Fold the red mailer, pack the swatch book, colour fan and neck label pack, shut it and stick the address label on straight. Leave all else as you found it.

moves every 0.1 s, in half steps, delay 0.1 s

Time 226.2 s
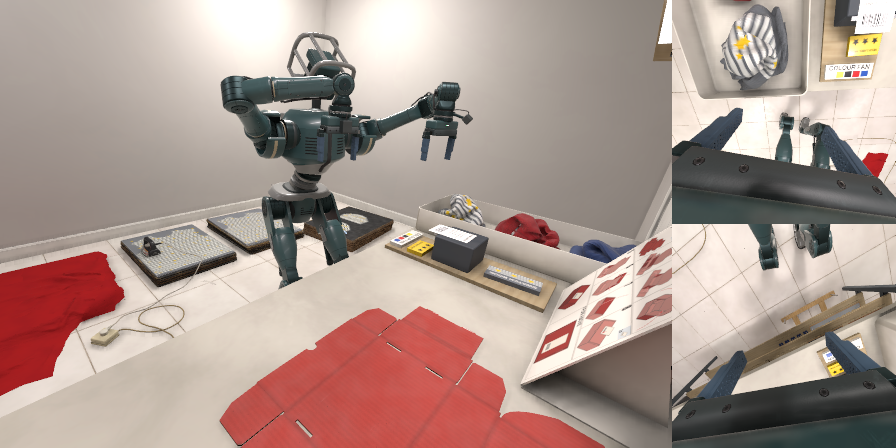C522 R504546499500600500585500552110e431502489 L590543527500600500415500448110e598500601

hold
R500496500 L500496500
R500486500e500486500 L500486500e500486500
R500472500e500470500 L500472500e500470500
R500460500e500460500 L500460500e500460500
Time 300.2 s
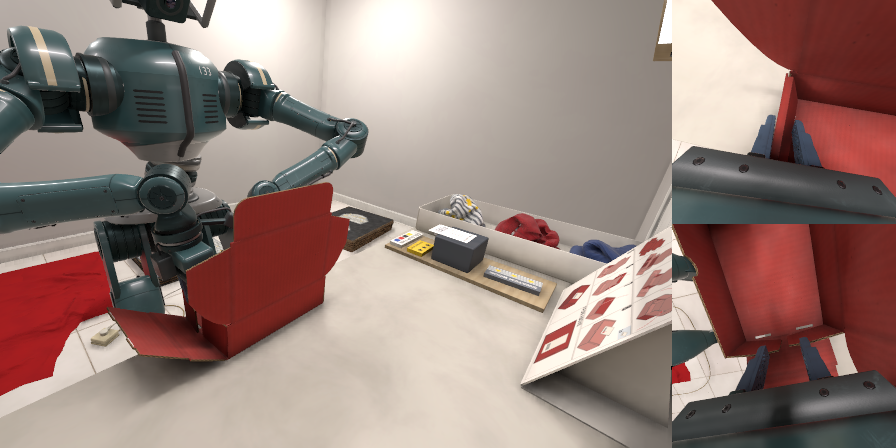C522 R447589364510599510576499435044e369541340 L491598403549583473435515426025e512524467

hold
L504508501505498497490
L504508501505498497490
L500508498505500497492
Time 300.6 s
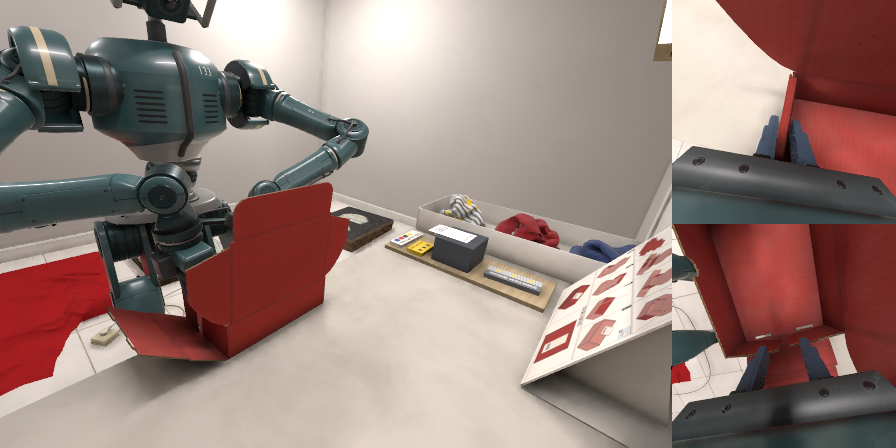C522 R447589364510599510576499435044e370541340 L491598403550583474435515425016e512524467

L500508498505500497492
L500508498505498497493
hold
hold
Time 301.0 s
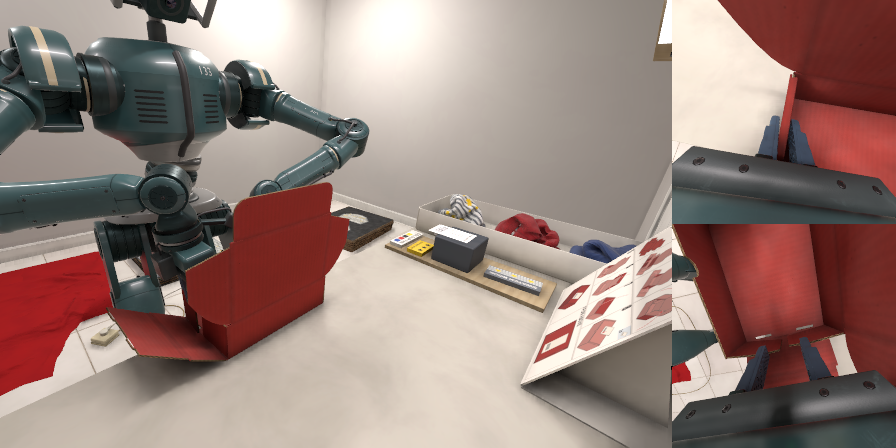C522 R447589364510599510576499435044e370541340 L491598403549583472435513426014e512524468

hold
hold
L502518498507498495507
L502526500
L502534500507498497507
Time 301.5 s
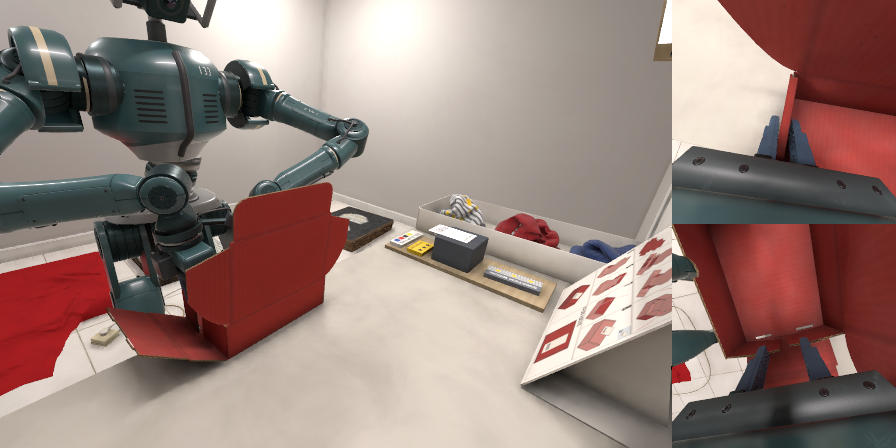C522 R447589364510599510576499435044e370541340 L491598403549583473435515425016e512524468

L502542500
L502546500506500499507
L502548502
L500540502506498499507
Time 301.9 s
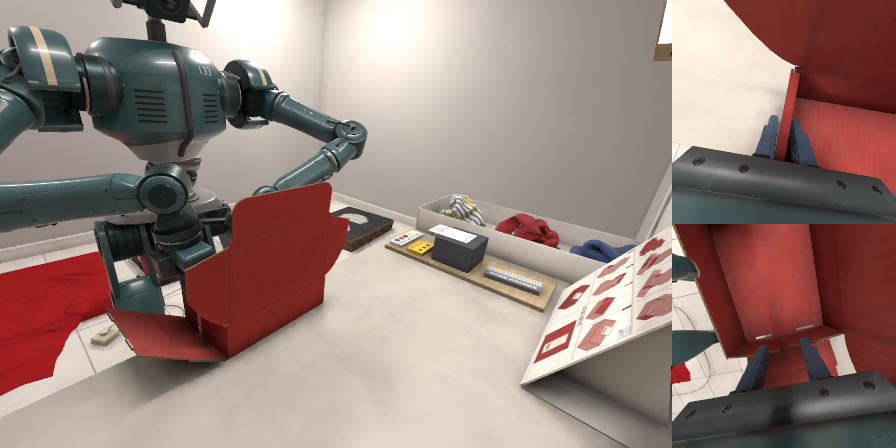C522 R447589365510599510576499435044e370541340 L492601403550582473435515425018e511525467

hold
hold
hold
L502530500503500495500
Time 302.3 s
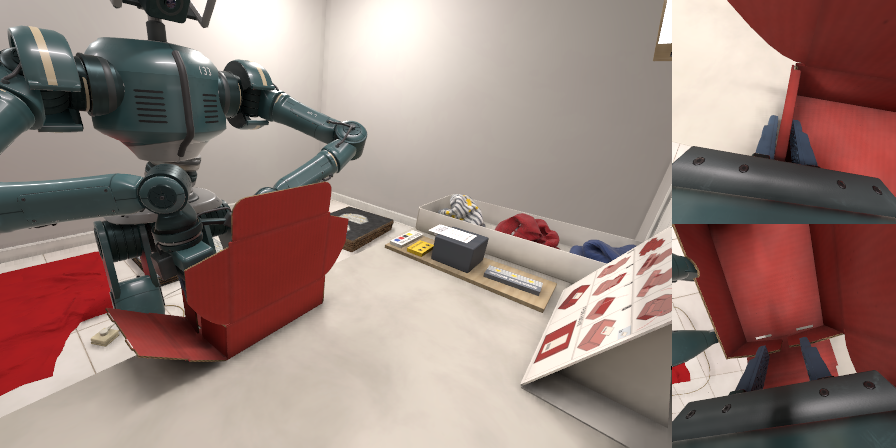C522 R447589365510599510576499435044e370541340 L491602403549583474435515425018e511526467

hold
hold
L502532498
L502534498
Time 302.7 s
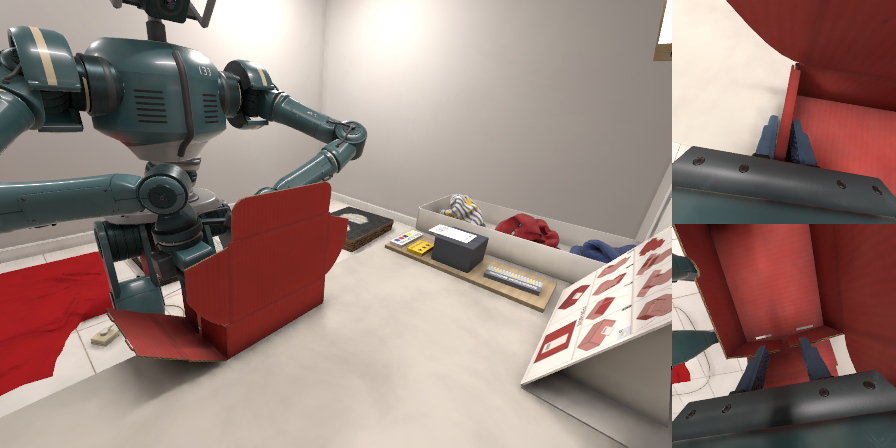C522 R447589365510599510576499435044e370541340 L491602403549583474435515426018e511526467

L502536498
hold
R500514500
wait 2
R498474500502498502500 L502522498
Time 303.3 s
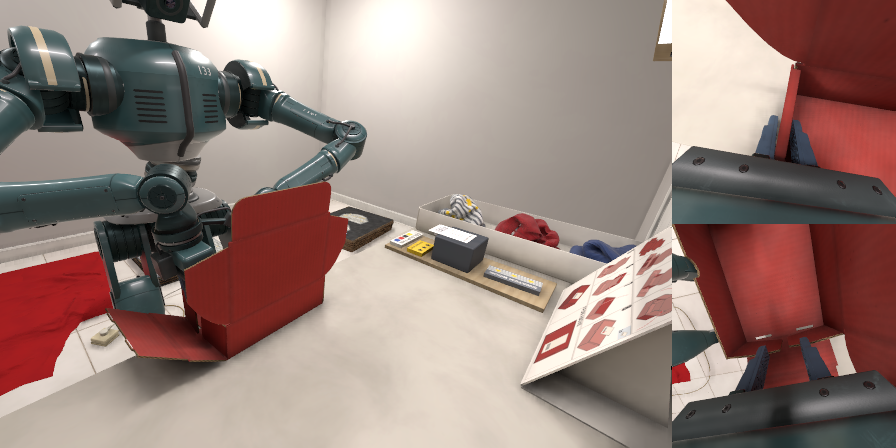C522 R447589365510599510576499435044e370541340 L491603403549584475435515426018e511526467

R497436495500494500512 L502512498
R492430482497484493500 L502508498
R481454474496472491506
R478470469494466489500
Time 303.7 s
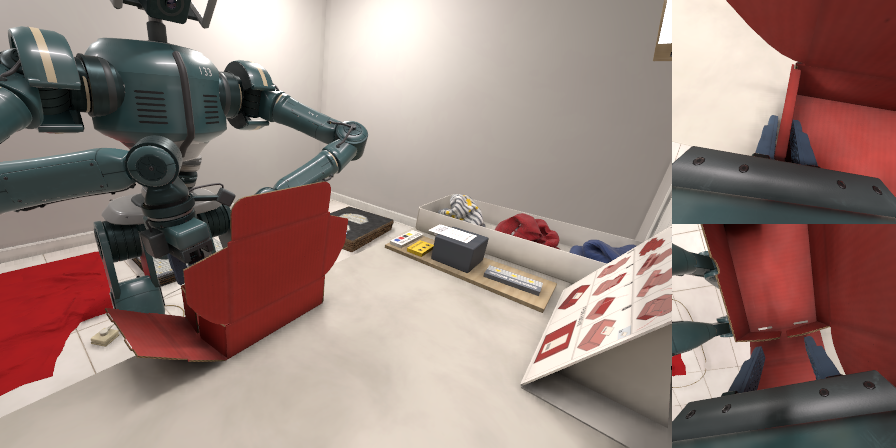C522 R445578362511599509581496442056e369537337 L491602403548584475435515426018e511526467

R478478469492466488496
R478482467492466488500
R478484467492466488496
R478484469494466489500
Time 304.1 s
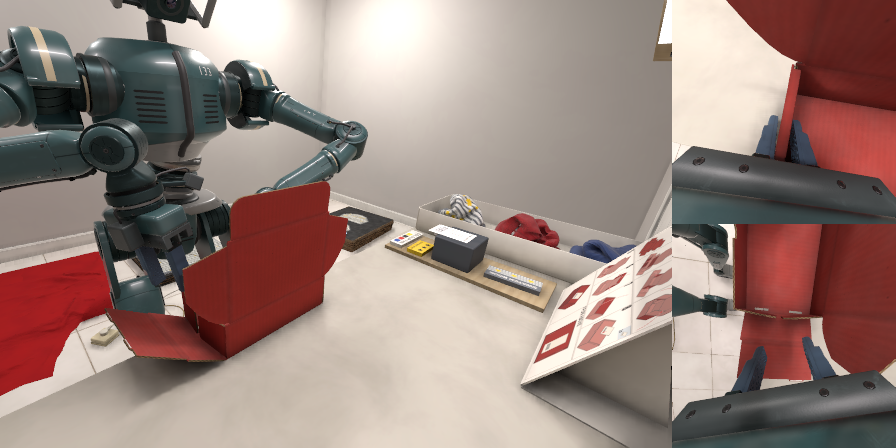C522 R441573355518598508593485465047e359531335 L491602403549584474435515426018e511526467

R478486469494466489495
R478486469492466488500
R478488467492466488496
R478490467494464489500
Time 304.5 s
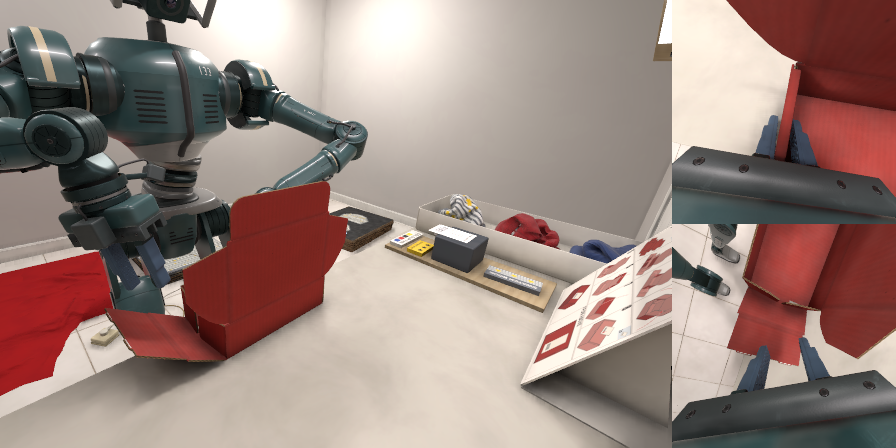C522 R436569349525596508597475491038e349527334 L491602403548584474435515426018e511525467

R480494467494464489496
R482498468492466488500
R482500468492466488500
R482506468492466488500
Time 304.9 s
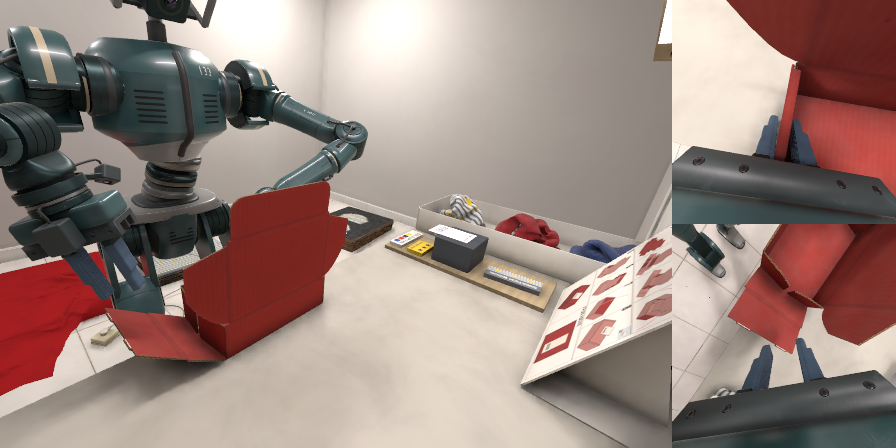C522 R431568342532594511593467518034e340523335 L491602403548584474435515426018e511525467

R484512468494466489497
R484516468494466489500
R486520468492466488500
R487522467492466488500
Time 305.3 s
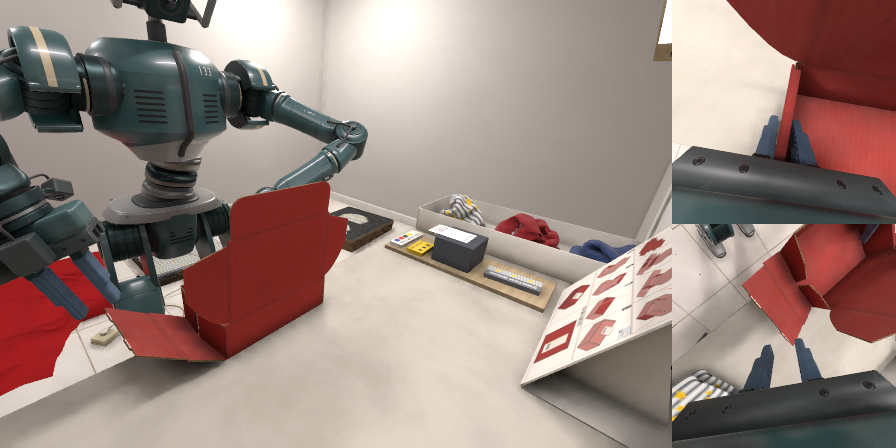C522 R427570335537592515581461543031e334521337 L491602403548584474435515426018e511525467

R487522467492464488500
R486524468492464488500
R488522471494468489500
R492514480495480493500
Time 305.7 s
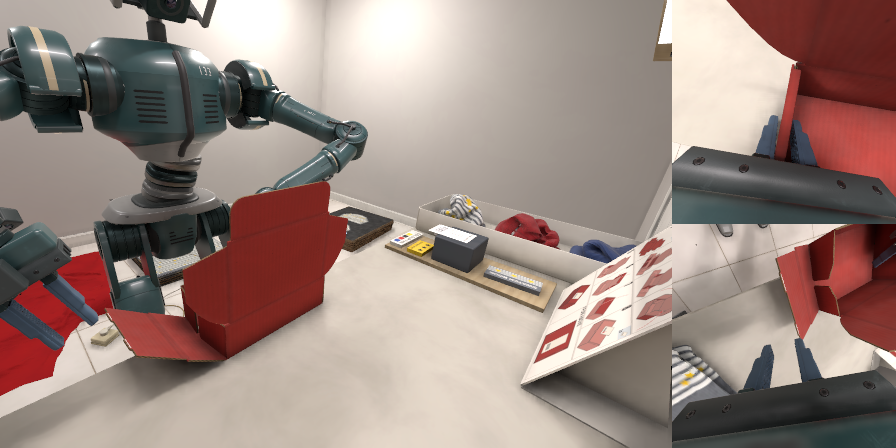C522 R424575328541589520563457564031e331521338 L491602403548584474435515426018e511525467

hold
hold
hold
R505540503
R510574510
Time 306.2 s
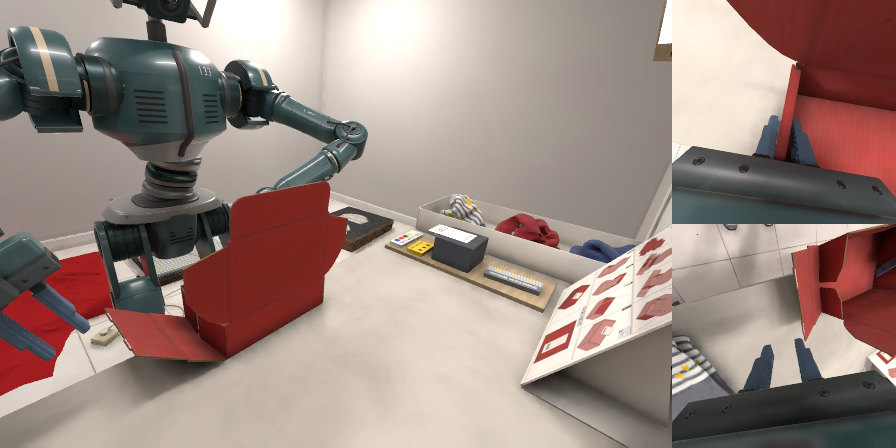C522 R424576326541589521559457568031e330522339 L491602403548584474435515426018e511525467

R520576523
R528552532
R531514535
R531480535500500500512
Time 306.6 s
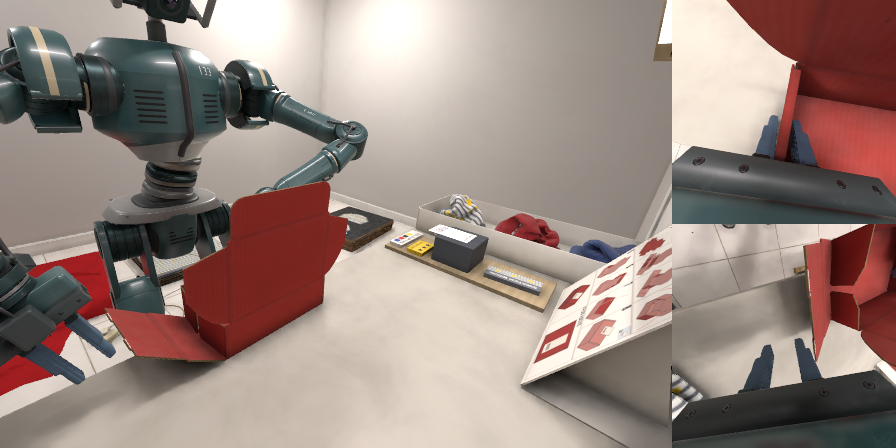C522 R428590331541589521558456568031e334528339 L491602403548584474435515426018e511525467

R530466533
R528468530500500500524
R530474533
R532480533500500500520
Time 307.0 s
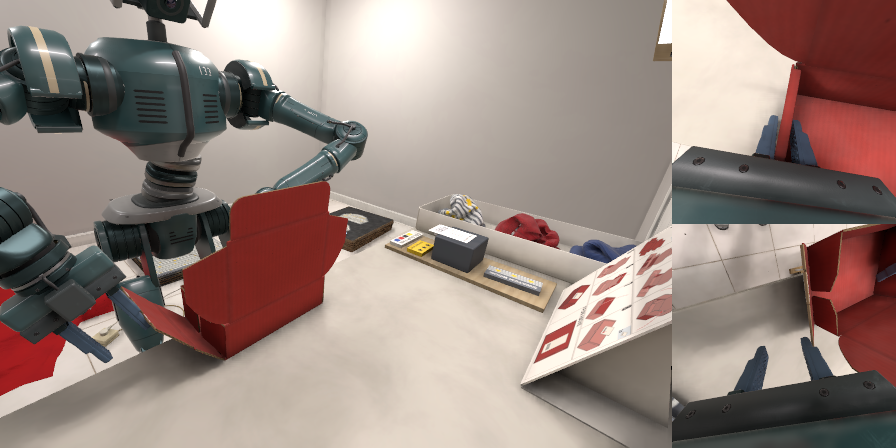C522 R434584338541589521559457568051e337529338 L491602403548584474435515426018e511525467

R528494532
R526506530502502498518
R528516530500502500500
R531522535498502500509
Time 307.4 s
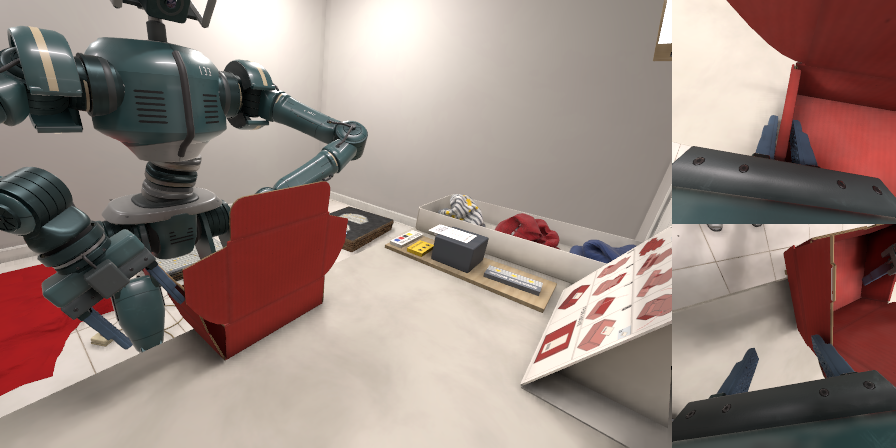C522 R440582345542588521559456568080e342531337 L491602403548584474435515426018e511525467

R535520538502502492500
R535516538505502485495
R535516538506504483500
R535518538503506486487
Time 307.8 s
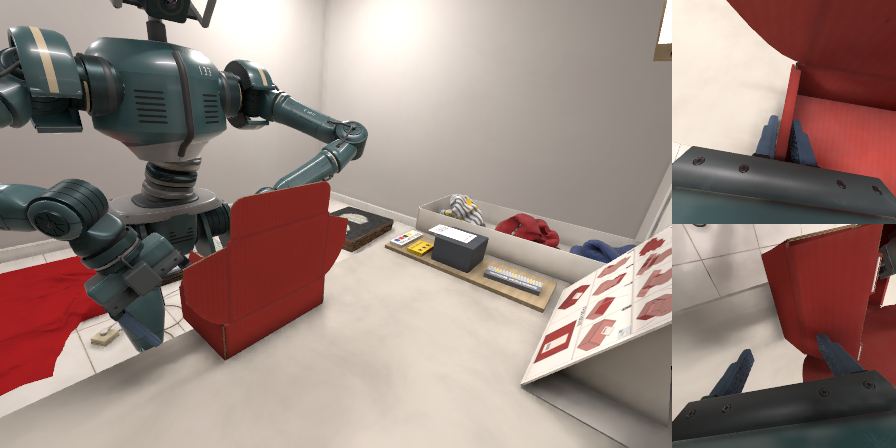C522 R447586354547586521557452566085e346536338 L491602403548584474435515426018e511525467

R533518538494508489500
R528518532485508493486
R519522525475508501500
R510526512468508508490
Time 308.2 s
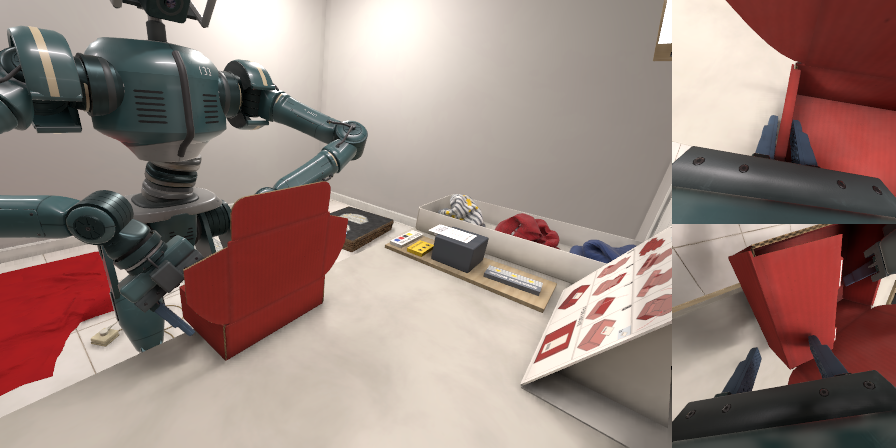C522 R454589361556582515556449565062e349541341 L491602403549584475435515426018e511525467

R504528503465506511500
R499530496464506515491
R497528493464504517500
R497524493464502517497
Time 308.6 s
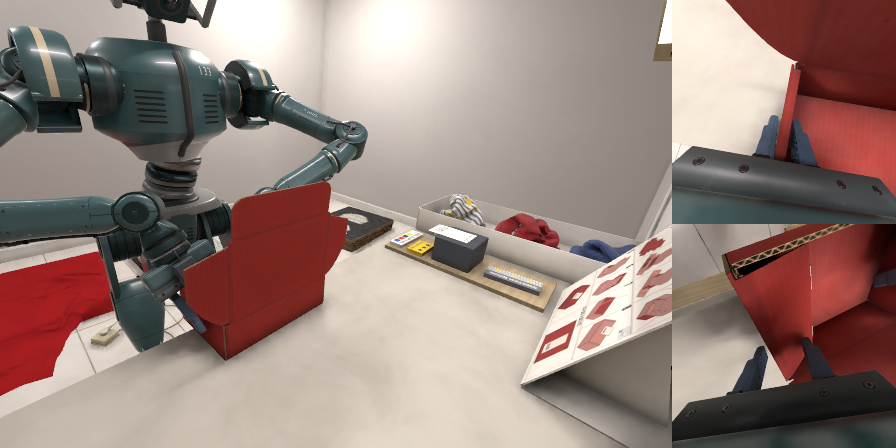C522 R455594363550586492562471573044e356547343 L491602403548584475435515426018e511525467

R499520496465502519500
R500516498465502521505
R497514495465500521500
R494512491468500518500e547494502
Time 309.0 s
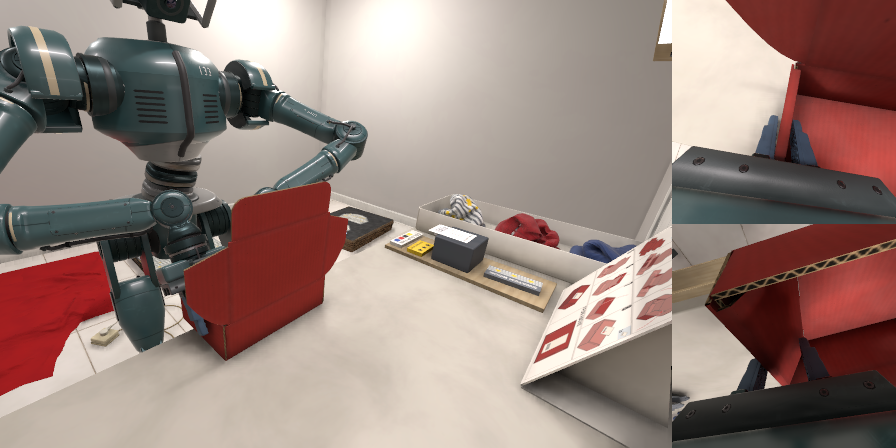C522 R455598363541587471565495576041e367550346 L491602403548584475435515426018e511525467

R490510488477500512500e528484492
R489506485489500506486e508486489
R489506483e493490492
R489506485e489494494
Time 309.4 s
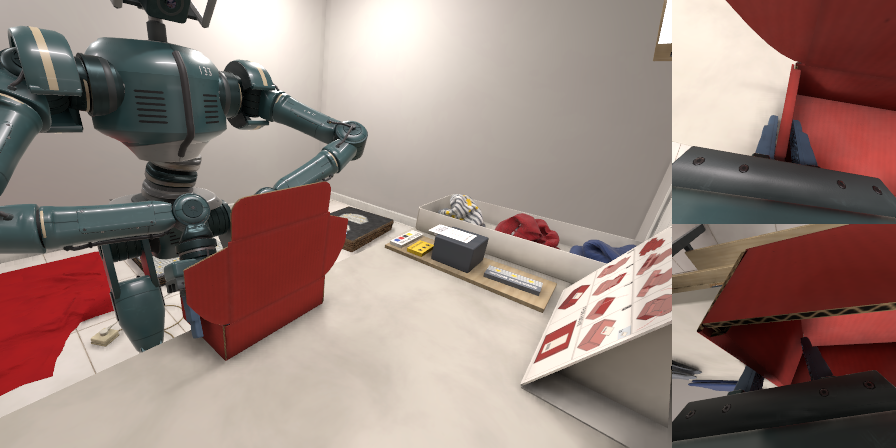C522 R453600361532582453564517575044e373548345 L491602403548584475435515426018e511526467

R489506483500502502481
hold
hold
hold
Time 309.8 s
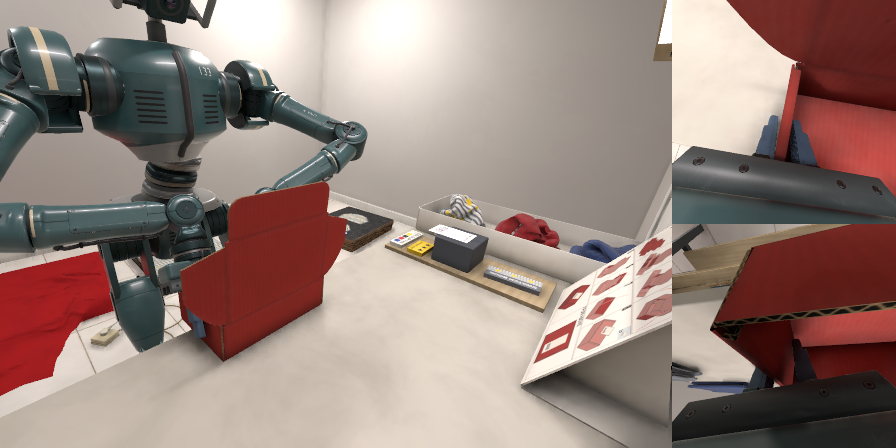C522 R452600360534583455564515575020e371547344 L491602403548584475435515426018e511526466

R497508493495502503490
R499508496497502504490
R499508496497502504492
R499508496495502505492
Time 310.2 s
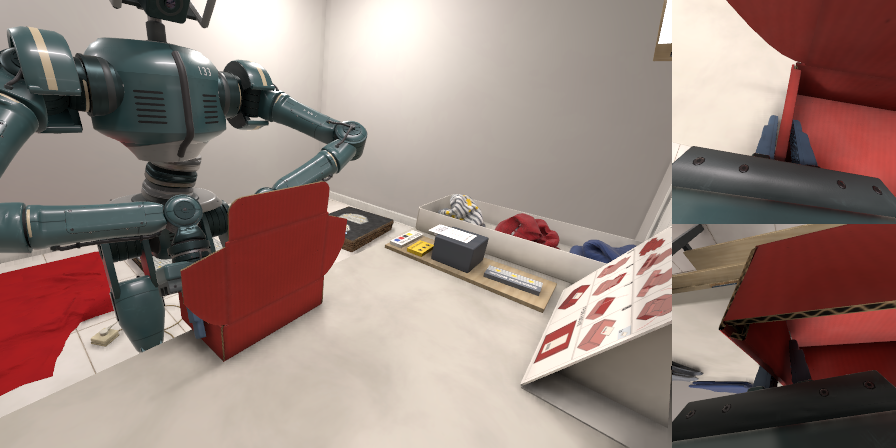C522 R452600359534583455564515575016e371547344 L491602403548584475435515426018e511526467

R499506496495502505492
hold
hold
R499516496492502509507
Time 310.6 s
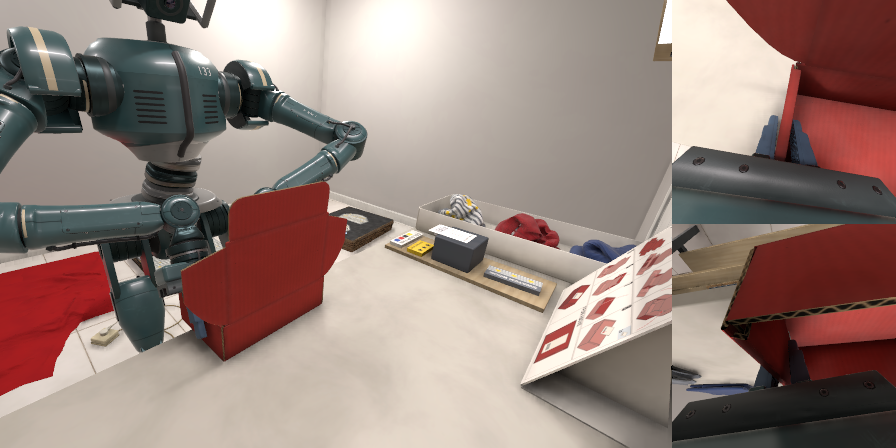C522 R452600359535583457564512576014e369547343 L491602403548584475435515426018e511526467

R497526495e522498503
R497534495e524496501
R497540495494502507507e518498502
R497548495e517504506
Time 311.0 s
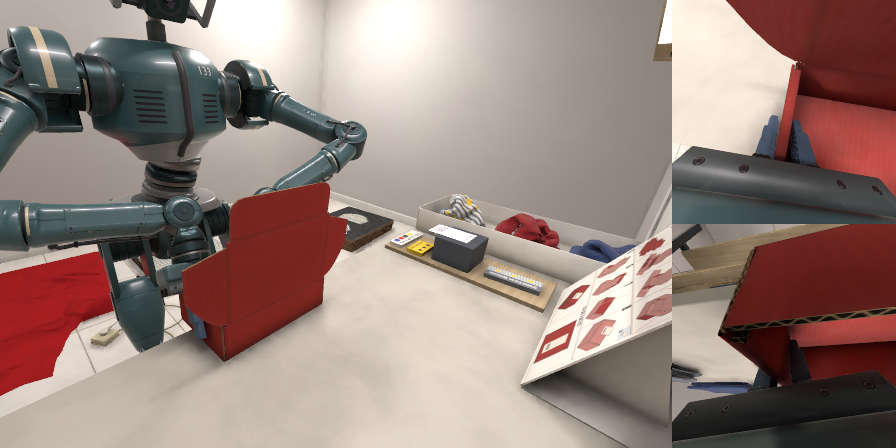C522 R452600359535582455564514576016e371545343 L491602403548584475435515426018e511526466

R495548495496504507507e515504505
R495544497e515508507
R496538497497502505507
R496536497
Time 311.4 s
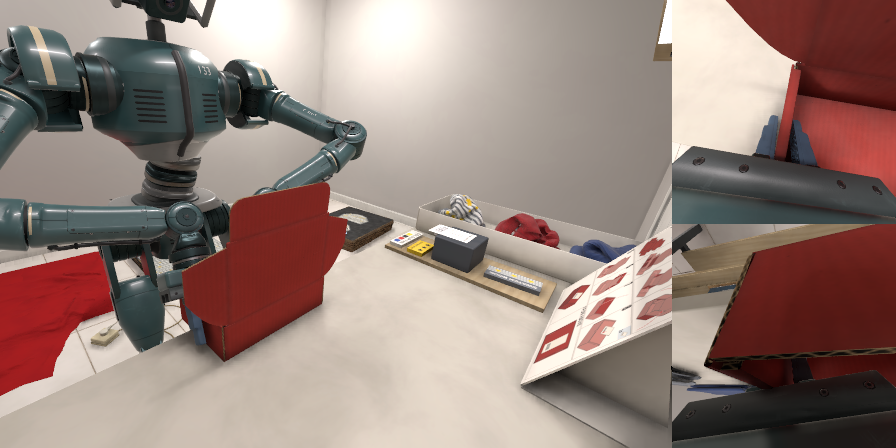C522 R452603359534583455564515576018e373544342 L491602403548584475435515426018e511526466

hold
hold
hold
R499536496
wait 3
R499520496 L505506503
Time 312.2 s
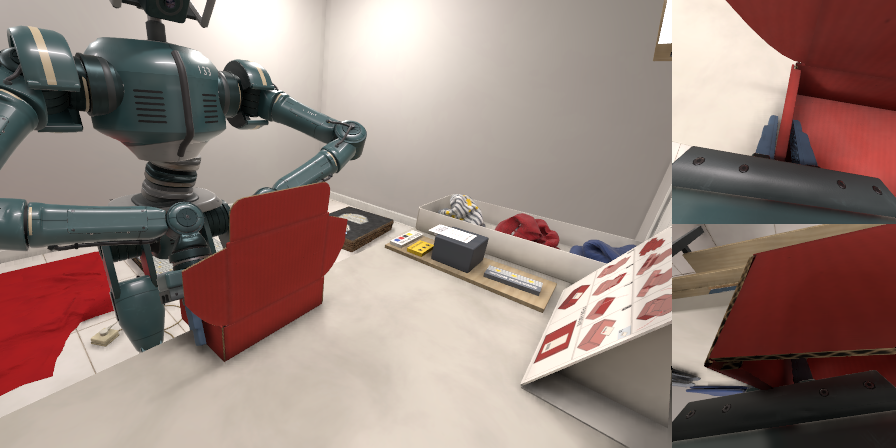C522 R452603359533583456564515576018e373544342 L491602403548584475435515426018e511526466

R501506496 L508502502
R513502488493504503500 L518502492
R528502481 L531502478
R538504473496504501500 L543504470501502494500
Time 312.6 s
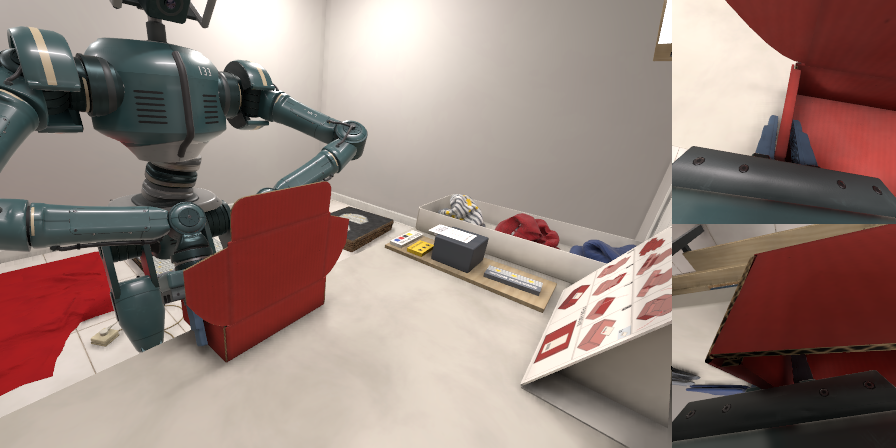C522 R454603358533583455564515575018e374543342 L493602402549583474435515426018e511525467

R543504470496506501500 L548504465
R543504472 L546504467
R536504477496504501500 L538504473501500494500
R521504486 L524504483501500494500
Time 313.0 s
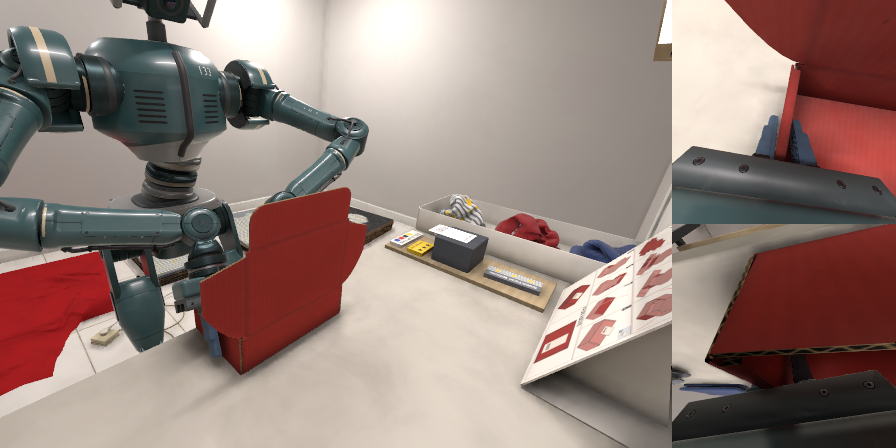C522 R462603352532583455565515574018e379542342 L502602395548584474433515427018e512523466

hold
hold
hold
R502504500496502501490 L502504498501498494490
R502504500496502501518 L502504498501498494518
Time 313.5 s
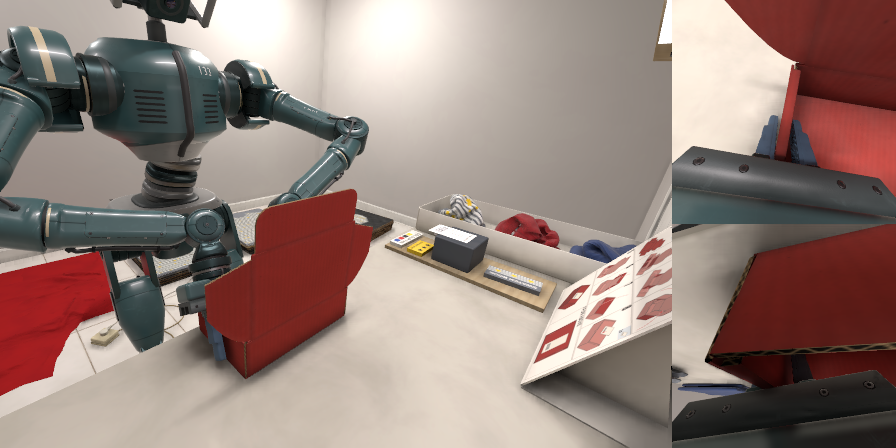C522 R463603351531583455566515574018e381542343 L503602394548584473433515428018e512523466

hold
R502504500
hold
R502500502 L500502498
